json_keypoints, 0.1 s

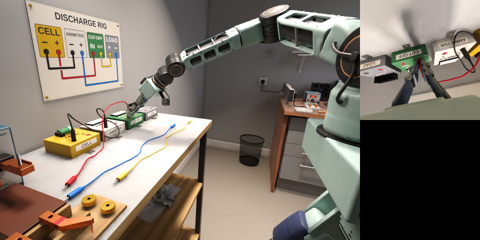R 706 -266 76, 71 -4 -70, 6 100 0, 11. Base. Camera 251 452 298, 30 -91 -30, -95 -32 2
{"arm": {"points": [621.3, -260.7, 160.2, 705.5, -281.1, 75.8, 707.2, -250.4, 75.7]}, "base": [0.0, 0.0, 0.000]}

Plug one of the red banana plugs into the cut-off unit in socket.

{"arm": {"points": [619.5, -259.5, 145.4, 701.8, -273.7, 58.7, 702.9, -253.8, 58.8]}, "base": [0.1, 0.0, 0.000]}
